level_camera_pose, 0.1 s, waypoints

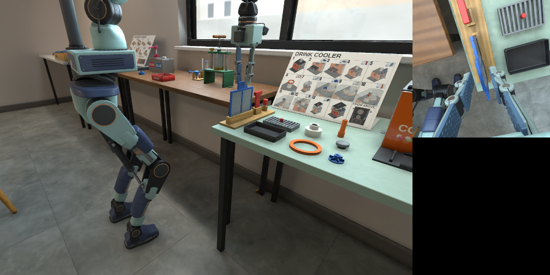R 143 137 835, 0 100 1, 69 0 -72, 32. Base. Camera 1036, 0 42 91, 100 0 0
R536534459500600501569500428032 B500500500

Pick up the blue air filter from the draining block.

R536536459501600500570500429033
